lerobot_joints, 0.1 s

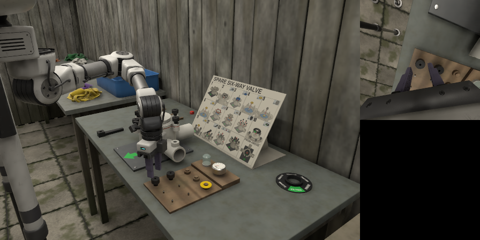R joints -22 93 103 135 97 78 -47, 481 -232 827, 0 0 -100, 91 41 0, 40. Torso joints 636. Base. Camera 50 -892 1310, 60 72 -37, 76 -65 -3
{"j1.pos": -22.4, "j2.pos": 93.0, "j3.pos": 103.4, "j4.pos": 134.8, "j5.pos": 97.1, "j6.pos": 78.3, "j7.pos": -47.1, "grip.pos": 37, "t1.pos": 636.5, "forward.pos": 0.0, "left.pos": 0.0, "turn_left.pos": 0.0}

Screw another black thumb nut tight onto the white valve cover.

{"j1.pos": -22.4, "j2.pos": 93.1, "j3.pos": 103.4, "j4.pos": 134.8, "j5.pos": 96.9, "j6.pos": 78.4, "j7.pos": -47.3, "grip.pos": 37, "t1.pos": 636.4, "forward.pos": 0.0, "left.pos": 0.0, "turn_left.pos": 0.0}
